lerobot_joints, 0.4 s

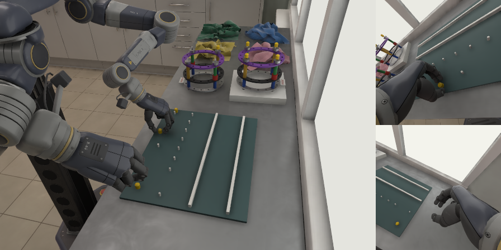R joints 95 62 -48 98 85 -96 3, 378 -453 231, 3 34 -94, 100 -9 0, 24, tips 15 27 125, 24 66 125, 7 67 125, -10 40 66, -22 39 60. L joints -3 73 -107 102 36 -95 118, 364 -65 24, 0 0 -100, -100 -8 0, 21, tips 15 -29 124, 24 -64 125, 6 -65 126, -10 -40 66, -21 -39 59. Torso joints 655. Base. Camera 548 -823 641, -9 78 -62, 100 8 -4
{"right_j1.pos": 95.3, "right_j2.pos": 62.3, "right_j3.pos": -47.8, "right_j4.pos": 97.8, "right_j5.pos": 84.5, "right_j6.pos": -95.7, "right_j7.pos": 2.5, "right_grip.pos": 25, "right_thumb_x.pos": 14.8, "right_thumb_y.pos": 27.3, "right_thumb_z.pos": 124.5, "right_index_x.pos": 23.7, "right_index_y.pos": 66.1, "right_index_z.pos": 125.2, "right_middle_x.pos": 6.6, "right_middle_y.pos": 66.5, "right_middle_z.pos": 125.3, "right_ring_x.pos": -9.8, "right_ring_y.pos": 39.9, "right_ring_z.pos": 65.8, "right_little_x.pos": -21.6, "right_little_y.pos": 38.9, "right_little_z.pos": 59.7, "left_j1.pos": -3.5, "left_j2.pos": 72.9, "left_j3.pos": -107.0, "left_j4.pos": 102.5, "left_j5.pos": 35.9, "left_j6.pos": -95.0, "left_j7.pos": 117.6, "left_grip.pos": 22, "left_thumb_x.pos": 14.9, "left_thumb_y.pos": -28.9, "left_thumb_z.pos": 124.1, "left_index_x.pos": 23.7, "left_index_y.pos": -64.4, "left_index_z.pos": 125.5, "left_middle_x.pos": 6.0, "left_middle_y.pos": -64.7, "left_middle_z.pos": 125.6, "left_ring_x.pos": -9.6, "left_ring_y.pos": -40.3, "left_ring_z.pos": 65.8, "left_little_x.pos": -21.4, "left_little_y.pos": -38.6, "left_little_z.pos": 59.3, "t1.pos": 654.9, "forward.pos": 0.0, "left.pos": 0.0, "turn_left.pos": 0.0}

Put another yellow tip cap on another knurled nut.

{"right_j1.pos": 95.3, "right_j2.pos": 62.3, "right_j3.pos": -47.8, "right_j4.pos": 97.8, "right_j5.pos": 84.5, "right_j6.pos": -95.7, "right_j7.pos": 2.5, "right_grip.pos": 25, "right_thumb_x.pos": 14.8, "right_thumb_y.pos": 26.9, "right_thumb_z.pos": 124.0, "right_index_x.pos": 23.6, "right_index_y.pos": 66.7, "right_index_z.pos": 125.0, "right_middle_x.pos": 6.2, "right_middle_y.pos": 67.0, "right_middle_z.pos": 125.2, "right_ring_x.pos": -9.9, "right_ring_y.pos": 39.9, "right_ring_z.pos": 65.7, "right_little_x.pos": -21.4, "right_little_y.pos": 38.8, "right_little_z.pos": 59.7, "left_j1.pos": -3.5, "left_j2.pos": 72.8, "left_j3.pos": -107.0, "left_j4.pos": 102.6, "left_j5.pos": 35.8, "left_j6.pos": -95.1, "left_j7.pos": 117.7, "left_grip.pos": 8, "left_thumb_x.pos": 14.9, "left_thumb_y.pos": -34.2, "left_thumb_z.pos": 124.1, "left_index_x.pos": 23.7, "left_index_y.pos": -56.5, "left_index_z.pos": 125.5, "left_middle_x.pos": 6.0, "left_middle_y.pos": -55.6, "left_middle_z.pos": 125.6, "left_ring_x.pos": -9.6, "left_ring_y.pos": -40.3, "left_ring_z.pos": 65.8, "left_little_x.pos": -21.0, "left_little_y.pos": -38.6, "left_little_z.pos": 58.9, "t1.pos": 654.9, "forward.pos": 0.0, "left.pos": 0.0, "turn_left.pos": 0.0}
